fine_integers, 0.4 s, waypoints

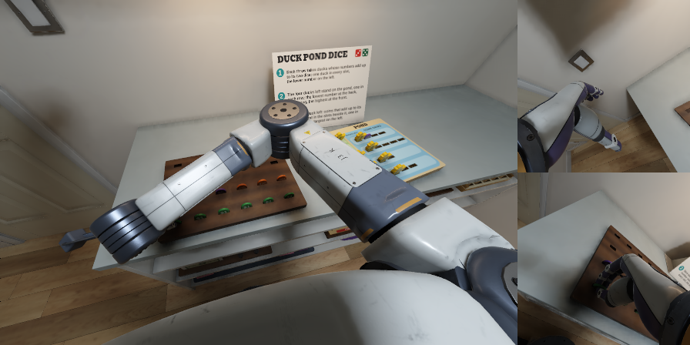R 369 159 836, 0 1 -100, 100 0 0, 2, tips 15 37 124, 24 53 125, 6 53 125, -9 40 63, -21 39 57. L 607 380 1218, 0 0 -100, -100 0 0, 96, tips 15 12 123, 21 -106 124, 4 -106 125, -13 -107 122, -28 -104 102. Base. Head -15 51. Camera 124 -19 1287, 61 -16 -78, -25 -97 0
36943,15946,83608,-22147,-22246,-72,157,1502,3666,12351,2381,5336,12484,613,5310,12500,-948,3991,6271,-2100,3914,5674,60692,38047,121774,22215,-22208,1,9600,1507,1197,12309,2108,-10566,12424,399,-10620,12530,-1253,-10689,12155,-2814,-10438,10221,0,0,0,-2546,8931

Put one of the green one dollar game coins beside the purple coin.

36967,15951,85974,-22146,-22243,-71,51,1596,4780,11964,2267,4830,12282,567,4505,12119,-944,4005,5861,-2063,3921,5379,60682,38046,121780,22218,-22209,7,9600,1507,1197,12309,2108,-10566,12424,399,-10619,12530,-1253,-10689,12155,-2814,-10438,10221,-4,-15,0,-2548,8931
